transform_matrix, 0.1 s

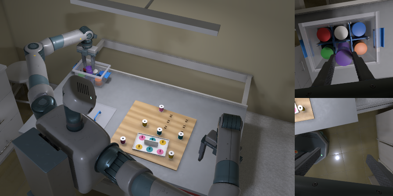R 334 -502 363, 0 0 -100, 0 -100 0, 128. L 620 579 124, -1 0 -100, 35 -94 0, 47. Base. Camera -430 -724 1431, 57 44 -69, 64 -77 4
right matrix: 1.000 0.000 -0.002 0.334 0.000 -1.000 0.001 -0.502 -0.002 -0.001 -1.000 0.363; gripper: 0.128
left matrix: 0.938 0.347 -0.005 0.620 0.347 -0.938 -0.001 0.579 -0.005 -0.001 -1.000 0.124; gripper: 0.047
base: 0.000 0.000 0.000

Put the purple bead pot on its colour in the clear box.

right matrix: 1.000 0.000 -0.001 0.334 0.000 -1.000 0.001 -0.502 -0.001 -0.001 -1.000 0.363
left matrix: 0.938 0.347 0.007 0.620 0.347 -0.938 0.000 0.579 0.007 0.003 -1.000 0.082; gripper: 0.045
